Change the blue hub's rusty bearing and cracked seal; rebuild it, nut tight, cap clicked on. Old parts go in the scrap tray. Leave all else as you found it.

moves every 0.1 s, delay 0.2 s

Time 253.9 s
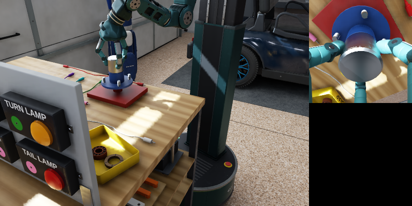C529 R462582478499600500599501489050t500467651i529517651m472516651e525547518

Rt500541477i452472463m547473463
R500511501t500542476i451472461m547473462
R500507501
R500504501
R500501501
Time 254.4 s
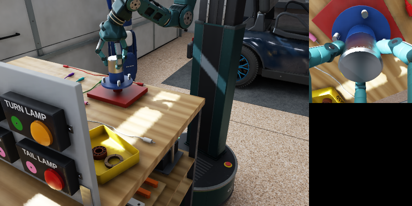C529 R462582478499600500599501489050t500467651i529517651m472516651e525547518

R500498501
R500498501
hold
hold
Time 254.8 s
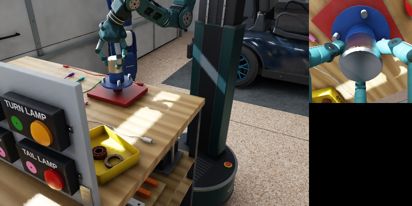C529 R462582478500600500599500489050t500467651i529517651m472516651e525547518

R500499501t500523491i471483486m528484486
Rt500501500i499500500m501500500
R500500501t500499500i501500500m499500500
Rt500499500
Rt500499500i501500500m500500499
Rt500498500i501501500m499500500
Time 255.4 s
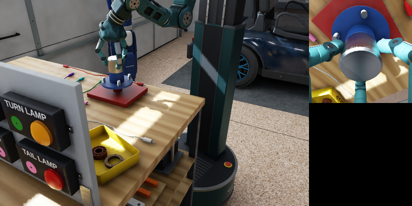C529 R462582478500600500599500489055t500464651i531518652m469518651e525547518

Rt500491500i508504500m492504500
Rt500491500m491505501
Rt500494501i506503501
R500498499m497502501
R500490499
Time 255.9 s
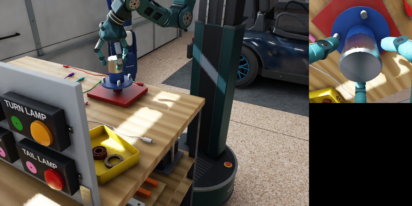C529 R462582478500600500599500489071t500455652i537522652m462522652e525547518

R501480500t500497500i503502500m498501500
R503472502t500492500i507504500m494504500
R506469504
R512468509
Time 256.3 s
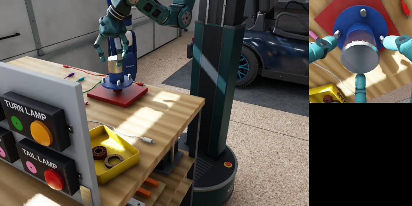C529 R462578478500600500599500489076t500454652i540523653m460523652e524547517

R518467513
R518473513
R514481510500500499500
R507491505
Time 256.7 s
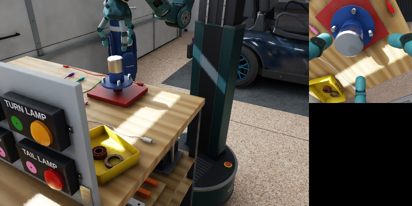C529 R468563482499600500599501489089t500447652i546526653m454526652e523546516

hold
hold
hold
hold
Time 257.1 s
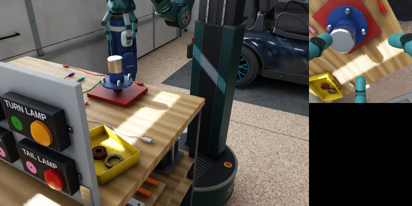C529 R470559484500600500599500489089t500447652i546526653m454526652e523546516

hold
hold
hold
hold
hold
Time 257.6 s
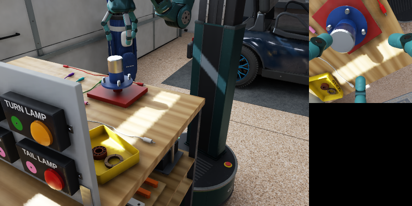C529 R470559484500600500599500489089t500447652i546526653m454526652e523546516

hold
hold
hold
hold
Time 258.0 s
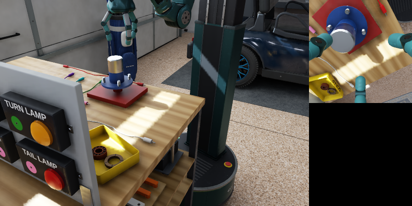C529 R470559484500600500599500489089t500447652i546526653m454526652e523546516

hold
hold
hold
hold
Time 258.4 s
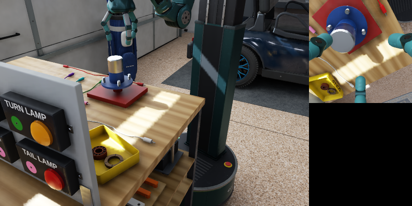C529 R470559484500600500599500489089t500447652i546526653m454526652e523546516

done
